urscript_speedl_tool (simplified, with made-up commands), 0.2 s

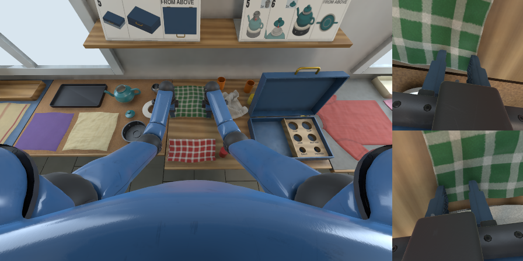R 80 769 518, 0 100 0, 1 0 100, 33. L -150 768 521, 0 100 0, -1 0 -100, 33. Base. Head 0 63. Camera 784, 0 89 45, 100 0 0

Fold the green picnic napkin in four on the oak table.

right: speedl(in_tool([0.000, 0.002, 0.007, 0.00, 0.00, 0.00]), a=5)
right: rq_move(166)
left: speedl(in_tool([0.000, 0.000, 0.009, 0.00, 0.00, 0.00]), a=5)
left: rq_move(164)
set_base([0.000, 0.000, 0.00])
set_head([0.00, 0.00])
